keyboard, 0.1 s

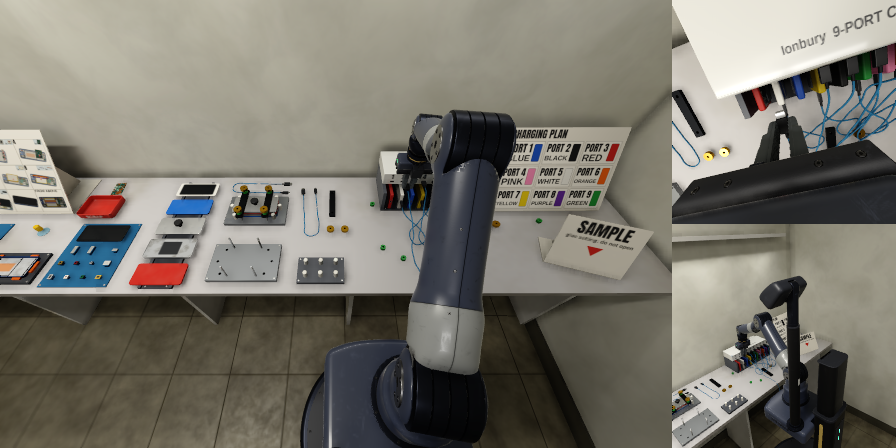R 242 609 643, 0 99 10, 100 0 -1, 15. Base. Head 0 52. Camera 1541, 0 79 61, 100 0 0

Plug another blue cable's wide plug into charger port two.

> x15
